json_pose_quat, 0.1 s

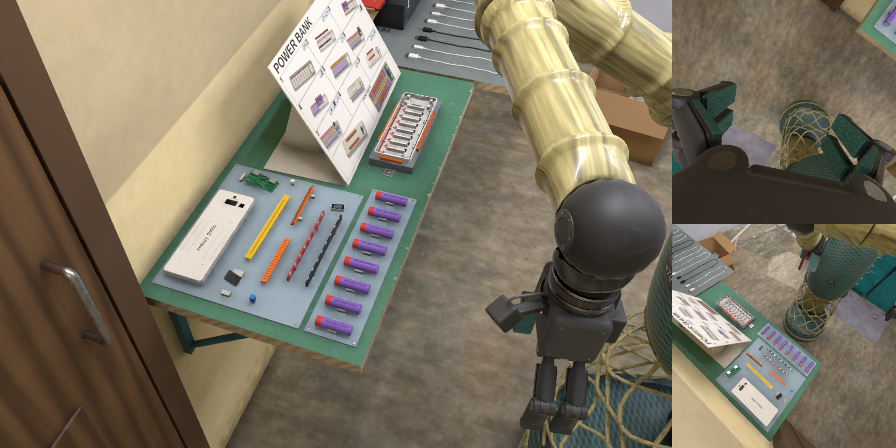R 477 298 280, 6 7 -100, -4 -100 -7, 112. Camera 650 665 926, 8 -67 -74, -100 -9 -3
{"arm": {"position": [0.477, 0.298, 0.280], "rotation": [0.036, -0.999, 0.024, -0.031], "gripper": 0.112}}

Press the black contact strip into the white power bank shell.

{"arm": {"position": [0.490, 0.314, 0.274], "rotation": [0.070, -0.995, 0.041, -0.055]}}
